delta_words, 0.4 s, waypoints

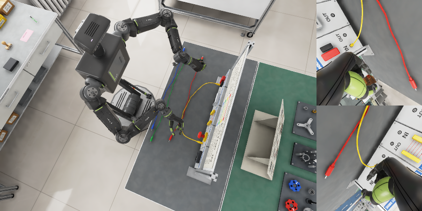R 35 1181 188, 5 38 -92, 90 38 21, 15, tips 15 26 124, 15 68 126, 6 43 74, -10 40 66, -21 39 59. L 235 1183 688, 69 45 57, -44 -36 82, 15, tips 15 -26 124, 15 -68 125, 7 -43 74, -10 -40 66, -21 -39 60. Base. Camera 1290, -7 95 30, 100 7 0

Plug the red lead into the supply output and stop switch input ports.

R left 34 up 5 away 2 tipaway 6 cw 23 tipright 13 close 1t500499500i500500500m500500500r500500500l500500500 L left 4 up 2 away 64 tipnear 12 ccw 22 tipright 5 close 1t500500500i500500500m500500500r500500500l500500500 B500501500
